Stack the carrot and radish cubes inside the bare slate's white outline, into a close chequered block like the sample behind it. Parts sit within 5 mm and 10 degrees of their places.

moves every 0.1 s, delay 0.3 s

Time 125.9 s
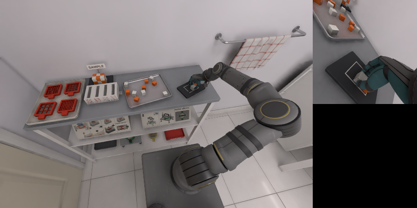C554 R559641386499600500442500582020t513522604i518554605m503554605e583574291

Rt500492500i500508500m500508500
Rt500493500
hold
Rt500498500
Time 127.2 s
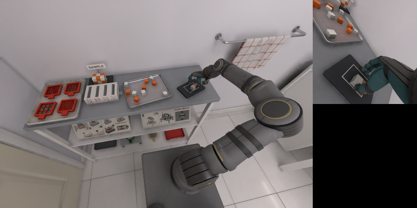C554 R558635386499600500443499582038t512514605i518565605m503564605e582572290

R428490515500512500500
R427494515500512499500
R427497515501513499500e450487521
R426501516501513500500
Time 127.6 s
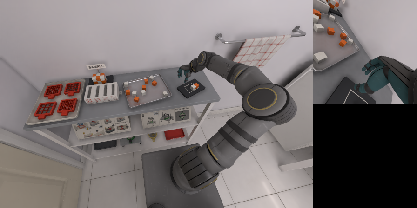C554 R538627390499600500454500589038t512514605i518565605m503564605e571563294

R427505516501513500500
R429509515500512500500
R431512514500512499500
R439513512501510499500
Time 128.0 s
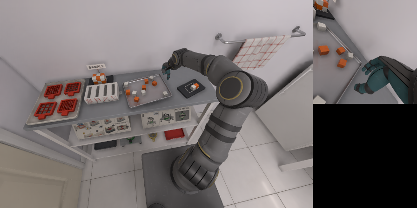C554 R513627396500600500468500595038t512514605i518565605m503564605e554558301

R451512510
R467508507501503500500
R483505504
R494502502
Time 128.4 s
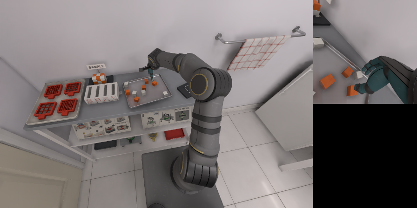C554 R490630400500600499480501598038t512514605i518565605m503564605e538561309

hold
hold
hold
hold
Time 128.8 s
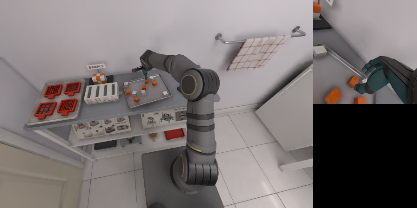C554 R484632402500600500482500598038t512514605i518565605m503564605e532564313

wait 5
R501507501500499500500
R502515501
R502522500500498500500
R501524500
R501521500
R500516500
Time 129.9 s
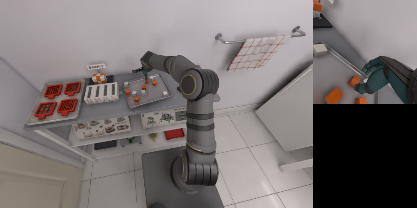C554 R484635402500600500481500598038t512514605i518565605m503564605e532564313

R501510500
hold
hold
hold
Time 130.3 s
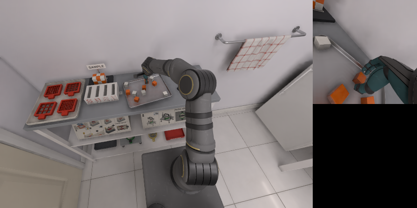C554 R484642402500600500480500598038t512514605i518565605m503564605e531566315

Rt500504500i500497500m500497500
Rt500506500i500495500m500495500
Rt500506500m500495500
Rt500505500i500495500m500495500
Rt500505500i500495500m500495500
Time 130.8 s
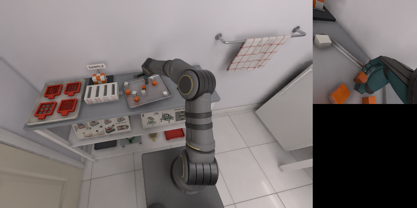C554 R484643402500600500480500598035t513515605i518563605m503563605e531566315

Rt500504500i500495500m500495500
Rt500505500i500495500m500495500
Rt500500499i500499500m500499500
Rt500506498i499497499m500498499
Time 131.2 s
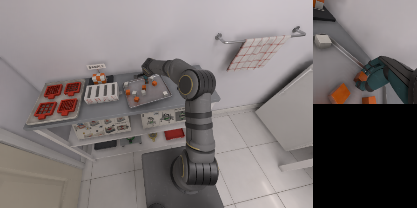C554 R484643402500600500480500598023t513521605i518557605m503557605e531566315

Rt501511497i499494498m500497498
R501498500t501515496i499492497m500496498
R501488500
R503476500500499500500i500492498m501495499
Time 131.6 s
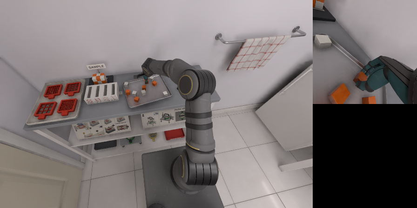C554 R484643402500600500480500598021t513522604i518556605m503556606e531566315

R513465499500497500500e517490491
R527460497500495500500
R545466494500492500500m500495498
R559476490499490500500
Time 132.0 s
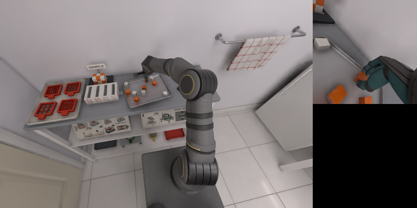C554 R485638402500600500479500598019t513523604i518555605m503555605e532565314

R568486487499489500500
R571492485499489500500
R572496483500489500500e550499474
R572500481500488500500
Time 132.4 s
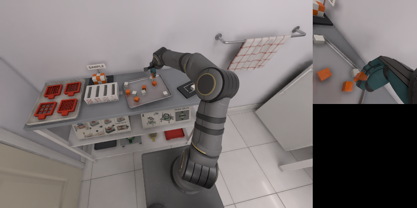C554 R500628399500600500470500596019t513523604i518555605m503555605e542561309

R571504479500488501500
R570508477499488501500
R566511476499489500500
R562512476499490500500
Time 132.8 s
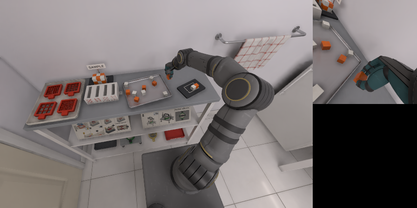C554 R524626394501600500458500591019t513523604i518555605m503555605e558559300

R551511480500493500500
R538509484
R523506490499498500500
R511503495
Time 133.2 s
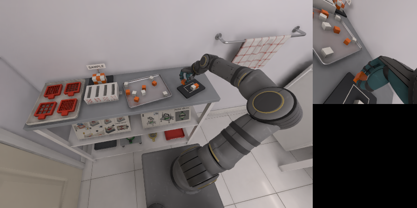C554 R545630386500600500447500585019t513523604i518555605m503555605e573563291

hold
hold
hold
hold
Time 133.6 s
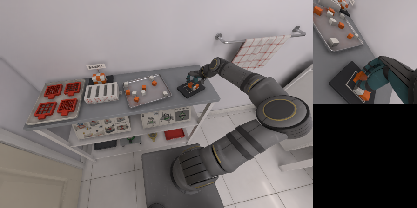C554 R553632382500600500445500583019t513523604i518555605m503555605e579566287

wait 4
R499500501
hold
hold
hold
R501506500501500500500
R501512500501499501500
R501517500
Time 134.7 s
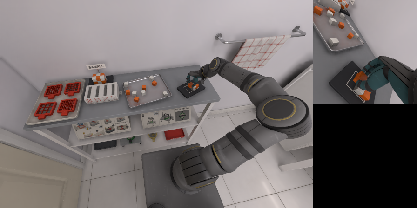C554 R553632382500600499445501583019t513523604i518555605m503555605e579566287

R501517501501499501500
R501516501
R502513501
R501510501
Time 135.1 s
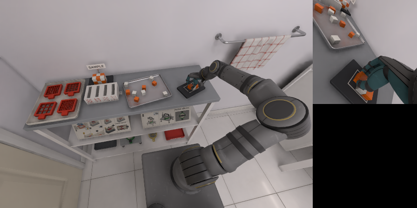C554 R553636382499600500444499583019t513523604i518555605m503555605e580568287

R501507501
hold
hold
hold
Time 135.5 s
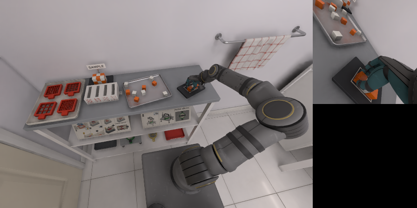C554 R554640382499600501444499583019t513523604i518555605m503555605e581570288

Rt500509498i500494499m500496499
Rt500503499i500498499m500499499
Rt500499500i500501500m500501500
Rt500499500m500501500
Rt500499500i500502500m500502500
Rt500498500i500503500m500503500
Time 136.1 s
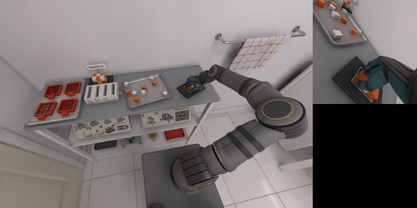C554 R554641383499600501444499583021t513522604i518555605m503555605e581570288

Rt500494500i500506500m500507500
Rt500492500i500507500m500507500
Rt500494500
Rt500497500
hold
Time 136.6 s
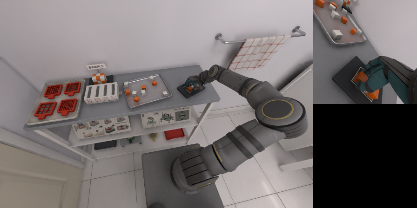C554 R554641383499600501444499583030t513518604i518560605m503561605e581570288

hold
R500498501
R499486501500501500500
R496474504500502500500
R481466514500507500500
R464468526499512500500
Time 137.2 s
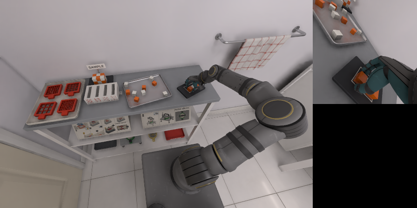C554 R554641383499600501444499583038t512514604i518564605m503564605e581570288

R446474536500517500500
R435482539500519500500e448482533
R427488534500520500500e443485532
R423492528500520499500e440489528
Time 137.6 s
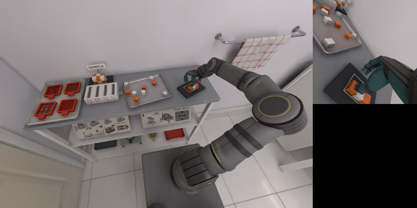C554 R549631387499600501450499586038t512514604i518564605m503564605e575565290

R420495517501520499500
R419497507501520499500
R420499494501520500500
R421502483501520500500
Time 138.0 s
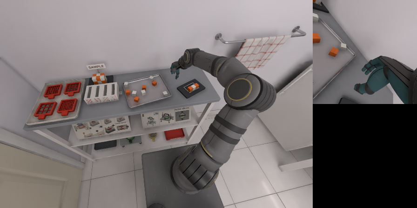C554 R526627398499600499470500595038t512514604i518564605m503564605e557560301

R425504472501520500500
R429507463501520500500
R436509456500520500500e464499493
R442512453500518500500e469501495
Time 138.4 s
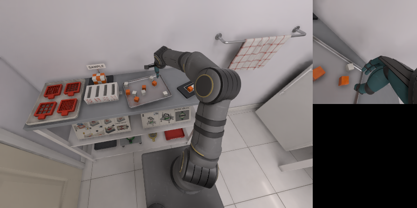C554 R499626398500600500493500600038t512514604i518564605m503564605e537557305

R454512458500514500500
R466511466500508500500
R481507478500504500500
hold
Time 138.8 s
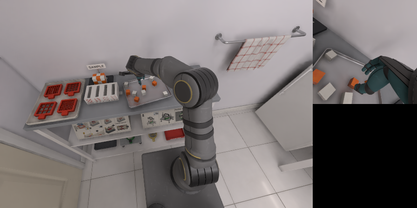C554 R476629385500600500516500599038t512514604i518564605m503564605e524557302

hold
R500500500
hold
hold
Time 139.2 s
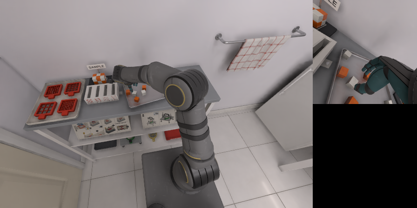C554 R467632375500600500523500597038t512514604i518564605m503564605e519557301

hold
R501499500
hold
R501503500
R501511500500501500500
R501519500
R501523500499501500500
R501522500499501500500
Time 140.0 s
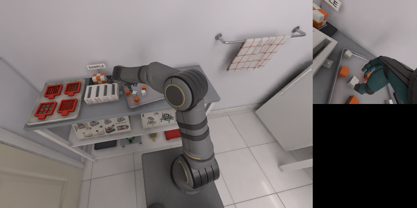C554 R467633375500600500523500597038t512514604i518564605m503564605e519557301

R501518500
R501512500
R501507500
hold
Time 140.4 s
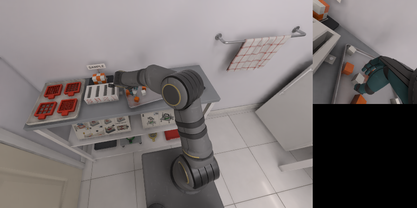C554 R467640375500600499524501597038t512514604i518564605m503564605e518559303

hold
hold
hold
hold
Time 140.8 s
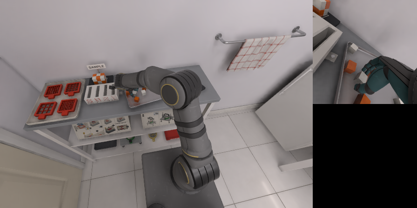C554 R467643375500600499525500597038t512514604i518564605m503564605e517560304

R501499501
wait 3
Rt500506500i500495500m500495500
R501499500
Ri500495500m500495500
Rt500504500i500495500m500495500
Rt500504500i500495500m500495500
Ri500495500m500495500
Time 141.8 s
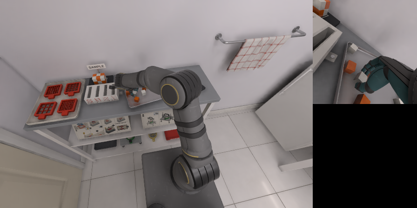C554 R467643375500600499525500597029t513518604i518560605m503560605e517560304

Rt500504500i500495500m500495500
Rt500501500i500499500m500499500
Rt501506499i500497499m500499499
Rt501512497i499494498m500498498
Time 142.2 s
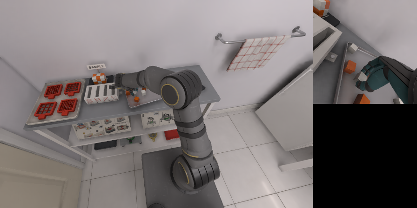C554 R467643375500600499525500597022t513521605i518555606m503555606e517560304

Rt501514496i499492497m500496498
hold
R501492500t501513497i500491498m500495499
R501479500i500491498
R509467505500497500500
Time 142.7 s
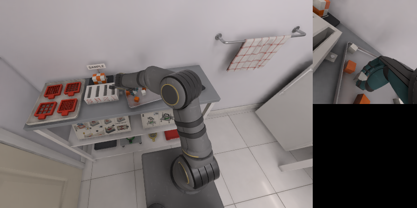C554 R467643375500600499525501597019t513523604i518554605m503555605e517560304

R523460514500492500500
R541464524500487500500
R557473531500483500500
R568484534500481501500
